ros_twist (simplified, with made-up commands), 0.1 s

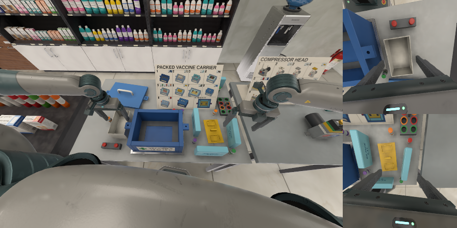R 432 -277 178, 0 0 -100, 0 -100 0, 128. L 395 387 111, 0 0 -100, -15 99 0, 114. Base. Camera 122 13 694, 52 9 -85, 18 -98 0

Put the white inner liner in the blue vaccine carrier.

right_twist: {linear: {x: 0.000, y: 0.000, z: 0.000}, angular: {x: 0.00, y: 0.00, z: 0.00}}
right_gripper: {position: 0.128}
left_twist: {linear: {x: -0.001, y: 0.006, z: -0.099}, angular: {x: 0.00, y: 0.00, z: 0.00}}
left_gripper: {position: 0.114}
cmd_vel: {linear: {x: 0.000, y: 0.000}, angular: {z: 0.00}}
